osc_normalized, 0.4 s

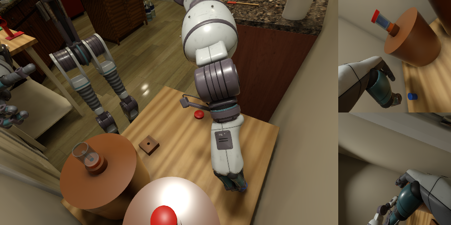R 411 -247 374, 56 80 21, 83 -54 -15, 119, tips 21 -14 152, 30 130 154, 6 130 155. L 879 41 158, 32 25 -91, -60 80 1, 28, tips 22 -25 153, 22 -92 155, 9 -55 92. Base. Camera 916 -162 628, -52 36 -77, 67 74 -11

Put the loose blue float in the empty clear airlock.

[0.000, 0.000, 0.000, 0.000, 0.000, 0.000, -1.00, 0.000, 0.000, 0.000, 0.000, 0.000, 0.000, 0.000, 0.000, 0.000, 0.144, 0.141, -0.398, 0.015, -0.026, 0.091, 0.53, 0.000, 0.000, 0.000, 0.000, 0.000, 0.000, 0.000, 0.000, 0.000, 0.000, 0.000, 0.000]
